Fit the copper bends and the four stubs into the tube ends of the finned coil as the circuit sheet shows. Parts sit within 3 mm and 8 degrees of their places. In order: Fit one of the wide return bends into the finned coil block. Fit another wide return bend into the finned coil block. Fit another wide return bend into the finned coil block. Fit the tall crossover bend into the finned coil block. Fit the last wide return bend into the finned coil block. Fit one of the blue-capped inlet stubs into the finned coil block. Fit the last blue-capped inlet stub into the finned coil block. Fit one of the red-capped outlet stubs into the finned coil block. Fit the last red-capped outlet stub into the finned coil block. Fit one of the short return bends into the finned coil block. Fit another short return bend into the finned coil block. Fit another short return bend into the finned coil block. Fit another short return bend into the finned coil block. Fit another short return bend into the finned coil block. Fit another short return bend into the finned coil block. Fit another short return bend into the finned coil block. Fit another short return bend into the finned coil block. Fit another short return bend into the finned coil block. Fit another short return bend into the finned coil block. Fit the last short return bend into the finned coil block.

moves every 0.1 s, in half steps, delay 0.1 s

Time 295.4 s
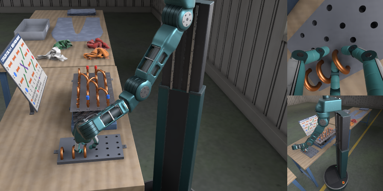C527 R445705522493593537548536420030t500477653i520512653m480512653e502634528

hold
Rt500505500i495497500m505497500
Rt500505500i494497499m506497499
Rt500505500i494497499m506497499
Rt500505500i495497500m505497500
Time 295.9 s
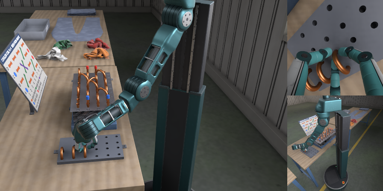C527 R445705522493593537548536420014t500484653i513508653m487508653e502634528

Rt500505500i496498500m504497500
Rt500502498i497498498m503498498
Rt500506496i492495494m508495494
Rt500510494i487493491m513493491
R500486502i487492492m513492492
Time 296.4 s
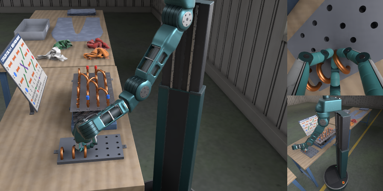C527 R445705522493593537548535420008t500487652i511506652m490506652e502634528

R497462506
R493446525
R488438553
R485436574
R480436586
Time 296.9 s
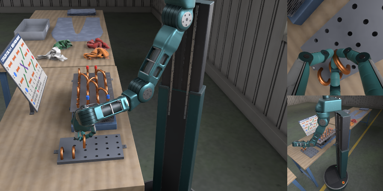C527 R443693530493593537548535420007t500488652i510506652m490506652e506639535

R480436590
R480436590
R480436588
R480436588
R480436588
